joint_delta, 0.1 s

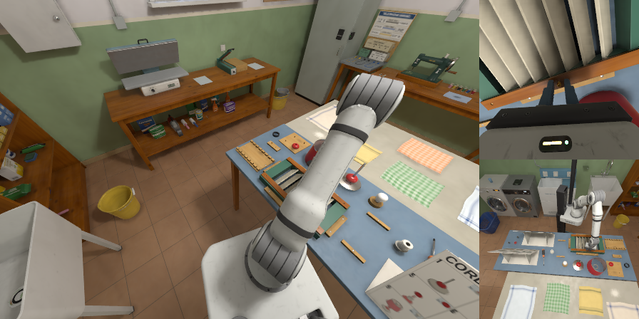R joints 57 40 111 0 29 31, 336 -418 65, 0 0 -100, 100 3 0, 20. Torso joints 603. Base. Camera -2 125 772, 63 -21 -75, -32 -95 0

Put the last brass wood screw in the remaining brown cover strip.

R497472499500528503500 B500500500
